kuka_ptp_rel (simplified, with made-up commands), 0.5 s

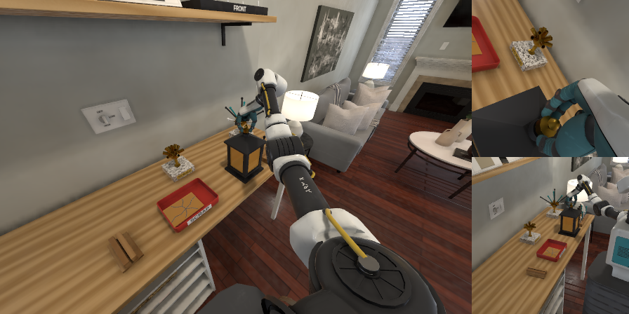R joints 72 38 49 49 -105 -54, 566 -501 260, 0 0 -100, 76 65 0, 23, tips 15 27 124, 24 66 125, 6 66 125, -10 40 65, -22 39 58. Torso joints 410. Base. Head -37 38. Camera 65 -58 625, 62 -47 -62, -61 -80 0

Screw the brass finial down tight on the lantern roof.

PTP_REL {A1 -15.00, A2 2.18, A3 24.02, A4 -4.42, A5 7.02, A6 33.88}
GRIP(7.3)
SET_thumb({thumb_x 0.4, thumb_y 5.7, thumb_z -2.0})
SET_index({index_x 0.0, index_y -3.4, index_z -1.1})
SET_middle({middle_x -0.1, middle_y -3.4, middle_z -1.1})
SET_ring({ring_x 0.1, ring_y -0.1, ring_z -4.5})
SET_little({little_x 0.2, little_y 0.6, little_z -2.5})
